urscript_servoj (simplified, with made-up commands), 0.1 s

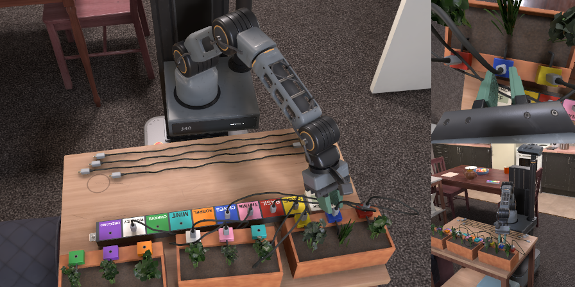R joints -26 35 72 -3 43 6, 632 277 878, 46 19 -87, 38 -93 0, 22. Torso joints 307. Base. Camera 1196 -68 1886, -61 7 -79, 11 99 0
servoj([-0.4609, 0.6135, 1.2577, -0.0516, 0.7469, 0.1008])
rq_move(196)
set_torso([0.307])
set_base([0.000, 0.000, 0.0000])

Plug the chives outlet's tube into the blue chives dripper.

rq_move(189)
set_base([0.000, 0.000, -0.0003])
